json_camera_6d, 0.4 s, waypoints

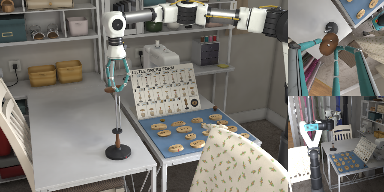R -117 -30 1521, 1 92 39, 61 30 -73, 36, tips 0 -63 199, 5 3 199, -4 3 199. Base. Camera 1698, -1 -92 -39
{"arm": {"position": [-0.117, -0.030, 1.521], "rotation": [0.793, -0.245, 0.557, 0.609, 0.304, -0.733], "gripper": 0.036, "thumb": [0.000, -0.063, 0.199], "index": [0.005, 0.003, 0.199], "middle": [-0.004, 0.003, 0.199]}, "base": [0.000, 0.000, 0.000]}

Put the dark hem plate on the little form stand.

{"arm": {"position": [-0.114, -0.040, 1.556], "rotation": [0.765, -0.257, 0.590, 0.644, 0.300, -0.704], "gripper": 0.032, "thumb": [0.000, -0.054, 0.200], "index": [-0.005, -0.003, 0.195], "middle": [0.007, -0.004, 0.194]}, "base": [0.001, 0.000, 0.000]}
